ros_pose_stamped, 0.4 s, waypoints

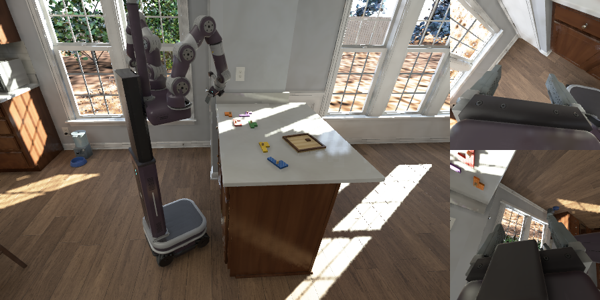R 342 -45 291, 6 68 -73, -92 -25 -30, 94. L 103 487 306, 57 37 -73, 8 -91 -40, 94. Base. Camera -384 -1329 769, 47 72 -51, 85 -53 1
right_pose: {position: {x: 0.3417, y: -0.0452, z: 0.2909}, orientation: {x: -0.770, y: 0.523, z: 0.179, w: 0.318}}
right_gripper: {position: 0.0940}
left_pose: {position: {x: 0.1031, y: 0.4866, z: 0.3064}, orientation: {x: -0.930, y: 0.026, z: -0.303, w: 0.205}}
left_gripper: {position: 0.0940}
base: {forward: 0.0000, left: 0.0000, turn_left: 0.000}

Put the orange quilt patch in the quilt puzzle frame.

right_pose: {position: {x: 0.3420, y: -0.0466, z: 0.2908}, orientation: {x: -0.770, y: 0.523, z: 0.180, w: 0.319}}
left_pose: {position: {x: 0.1033, y: 0.4856, z: 0.3066}, orientation: {x: -0.930, y: 0.026, z: -0.303, w: 0.206}}
base: {forward: -0.0111, left: 0.0164, turn_left: 0.186}
